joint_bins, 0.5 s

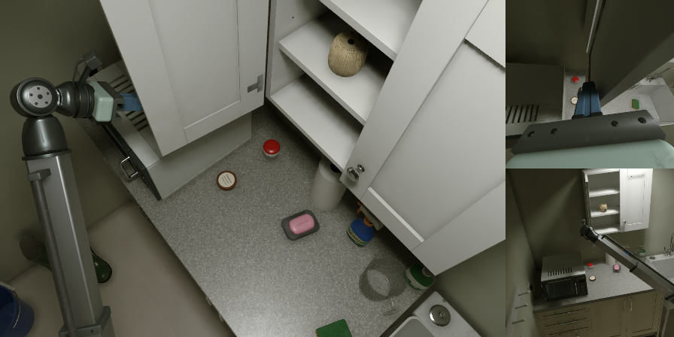R joints -16 126 314 309 126 99 27, 1018 96 630, 43 -71 -55, -66 -67 35, 0. Camera 529 -176 1354, 44 4 -90, 10 -99 1

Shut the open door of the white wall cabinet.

141 138 100 100 136 124 112 3
